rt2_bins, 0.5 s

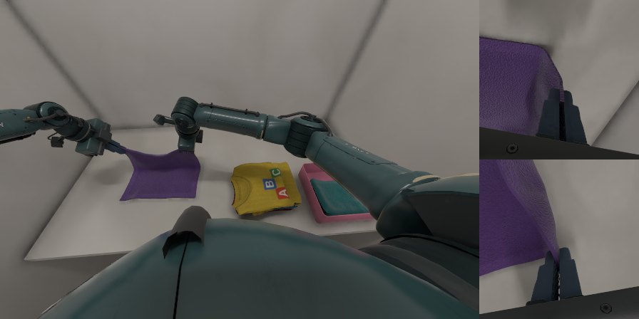R 554 62 905, 34 17 -92, 93 -23 30, 4. L 603 306 906, 26 -28 -92, 94 -15 31, 3. Base. Head -14 50. Camera 104 -19 1334, 62 -16 -77, -24 -97 0

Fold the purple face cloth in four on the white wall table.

0 97 133 120 116 102 124 240 99 133 121 127 99 131 255 128 128 128 128 128
